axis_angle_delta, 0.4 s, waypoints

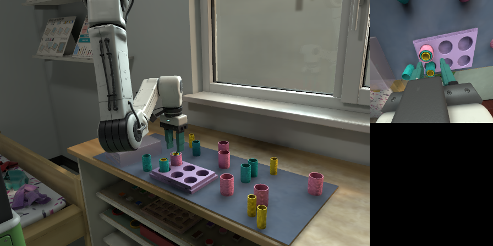R 572 28 113, 0 0 -100, -1 -100 0, 43. Base. Camera -179 -735 549, 69 65 -31, 67 -74 -5

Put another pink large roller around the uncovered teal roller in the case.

position: 15.6 -4.0 0.0; rotation: -0.14 0.03 0.99 0.2; gripper: 5.8
base: 0.0 0.0 0.0
